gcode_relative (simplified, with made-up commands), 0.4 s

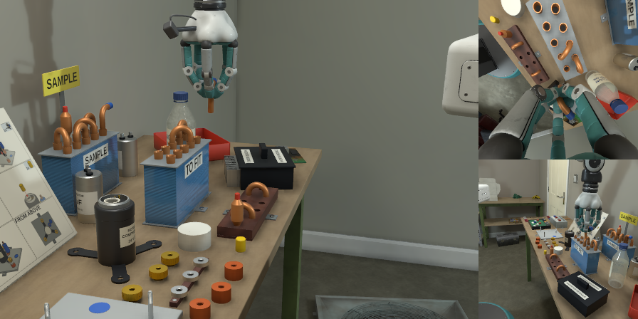R 650 -59 218, -1 0 -100, 44 -90 0, 8, tips 0 -6 145, 9 -1 146, 8 12 144, -9 12 144, -9 -2 146. Base. Camera 22 862 414, 50 -82 -29, -85 -52 1

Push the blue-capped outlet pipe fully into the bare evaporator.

G91 G1 X19.2 Y13.1 Z-1.7 A0.0 B0.1 C-7.1 S0.0
M100 (thumb) -0.5 -3.0 2.7
M100 (index) 2.6 -1.8 3.2
M100 (middle) 2.2 3.9 3.7
M100 (ring) -3.0 3.6 3.5
M100 (little) -4.1 -2.5 4.0
